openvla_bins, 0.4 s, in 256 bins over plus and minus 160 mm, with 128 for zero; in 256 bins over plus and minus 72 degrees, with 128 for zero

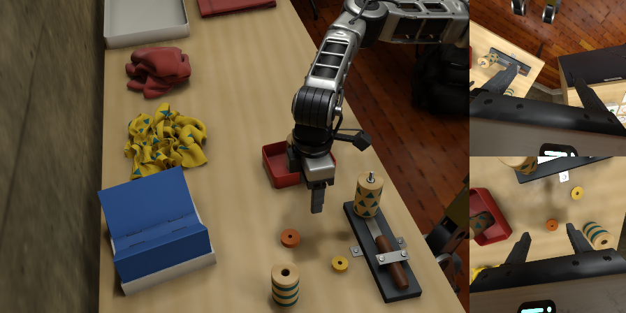R 145 67 917, 8 70 71, 17 69 -71, 68. L 486 0 647, 7 70 71, 47 60 -65, 110. Base. Camera 846, -7 -70 -71

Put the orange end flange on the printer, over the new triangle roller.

107 173 160 129 129 128 157 128 128 128 128 128 128 255 128 128 128
